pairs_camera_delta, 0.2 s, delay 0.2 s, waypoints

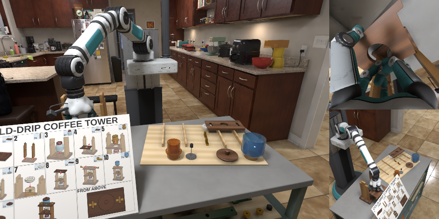R -311 90 727, 2 93 38, -11 -37 92, 94, tips 0 -79 147, -19 7 93, 24 34 147, -25 35 147, 10 3 128. Base. Camera 502, -2 -93 -37

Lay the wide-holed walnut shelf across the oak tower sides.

position x=-3 y=-4 z=+7 rotation rx=-0.1 ry=+0.0 rz=+0.0 grip=-15 thumb thumb_x=+0 thumb_y=+13 thumb_z=+2 index index_x=+0 index_y=+0 index_z=+0 middle middle_x=-2 middle_y=-9 middle_z=-2 ring ring_x=+2 ring_y=-9 ring_z=-2 little little_x=+0 little_y=+0 little_z=+0 | base forward=+0 left=+0 turn_left=+0.0
